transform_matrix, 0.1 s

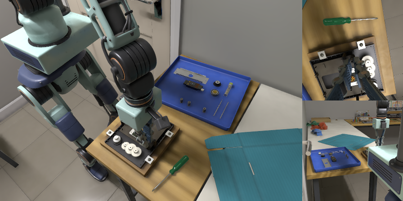R 500 -111 73, 1 0 -100, -6 -100 0, 8. Base. Camera 701 -335 585, -40 52 -75, 84 54 -6
matrix: 0.998 -0.063 0.008 0.500 -0.063 -0.998 -0.003 -0.111 0.008 0.003 -1.000 0.073; gripper: 0.008
base: 0.000 0.000 0.000

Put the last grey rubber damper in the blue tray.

matrix: 0.998 -0.063 0.007 0.502 -0.063 -0.998 -0.004 -0.101 0.008 0.003 -1.000 0.100; gripper: 0.000
